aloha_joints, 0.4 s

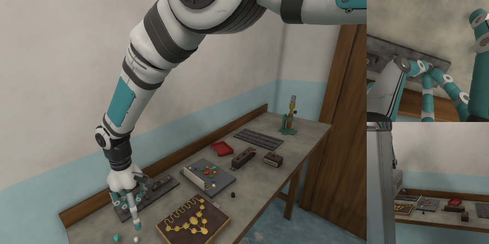R joints -9 72 63 0 44 -42, 717 108 50, 1 0 -100, 62 78 1, 7, tips 0 -12 145, 90 -29 144, 7 9 145, -7 9 145, -95 -31 143. Torso joints 865. Base. Camera 274 262 501, 67 -63 -40, -71 -70 -9
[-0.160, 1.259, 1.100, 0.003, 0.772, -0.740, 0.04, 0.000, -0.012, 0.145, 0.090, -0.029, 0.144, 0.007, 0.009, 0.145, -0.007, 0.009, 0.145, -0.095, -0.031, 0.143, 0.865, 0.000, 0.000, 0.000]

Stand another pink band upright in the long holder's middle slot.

[-0.025, 1.082, 1.391, 0.064, 0.418, -0.553, 0.00, 0.000, -0.005, 0.141, 0.090, -0.029, 0.144, 0.002, 0.004, 0.142, -0.003, 0.004, 0.142, -0.100, -0.032, 0.139, 0.865, 0.000, 0.000, 0.000]
